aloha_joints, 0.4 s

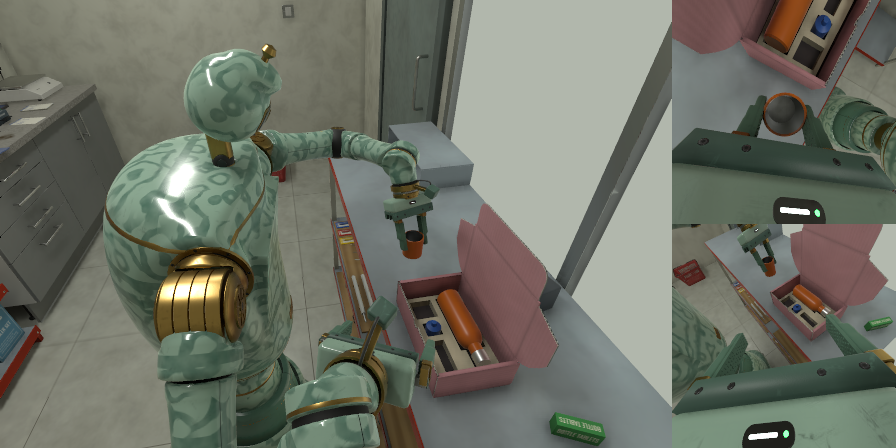R joints 8 48 43 142 -104 112 -57, 324 -267 281, 40 76 -52, 90 -42 8, 110. L joints 78 46 -69 116 -126 92 -31, 467 117 135, 14 -39 -91, -94 -34 0, 48. Torso joints 304. Base. Camera 248 -584 722, 3 81 -59, 100 -6 -4
[1.366, 0.797, -1.198, 2.025, -2.200, 1.614, -0.537, 0.44, 0.139, 0.838, 0.758, 2.474, -1.811, 1.950, -0.997, 1.00, 0.304, 0.000, 0.000, 0.000]

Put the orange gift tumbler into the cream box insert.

[1.428, 0.520, -1.264, 1.932, -2.234, 1.641, -0.510, 0.35, 0.139, 0.838, 0.758, 2.474, -1.811, 1.951, -0.997, 1.00, 0.303, 0.000, 0.000, 0.000]
